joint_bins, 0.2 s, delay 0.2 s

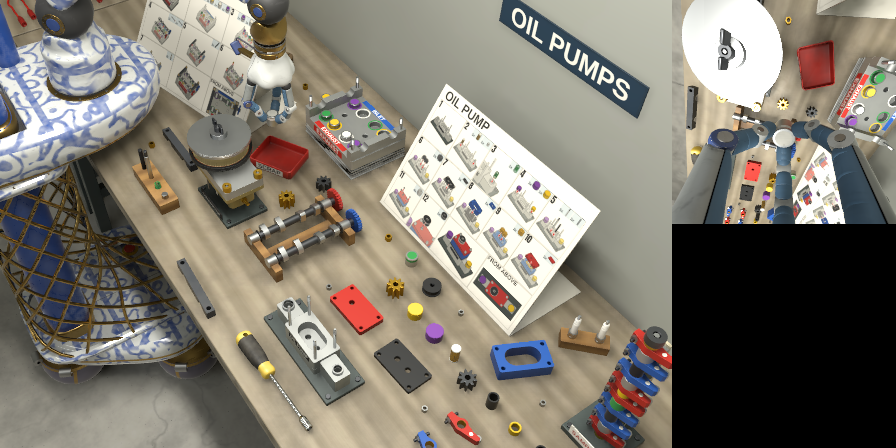R joints 45 26 -12 101 6 55 -47, 321 -371 239, -2 2 -100, 98 -22 -2, 20, tips 0 -19 146, 16 9 146, -15 9 146. Torso joints 583. Base. Camera -229 -1432 1236, 37 56 -74, 84 -55 1

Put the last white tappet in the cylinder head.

113 149 129 102 130 136 155 9 128 128 128 128 128 128 128 128 128 128 128 128 128
